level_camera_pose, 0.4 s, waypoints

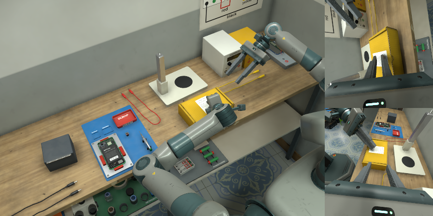R 267 943 1042, -67 64 -38, -50 0 87, 57. L 152 993 921, -8 61 79, 31 77 -56, 16. Base. Camera 1081, -5 74 68, 100 6 0
R567736511433564462450500587057 L538748480492561579531577444016 B500500500

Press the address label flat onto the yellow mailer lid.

R567736511434564462450500587057 L534747487
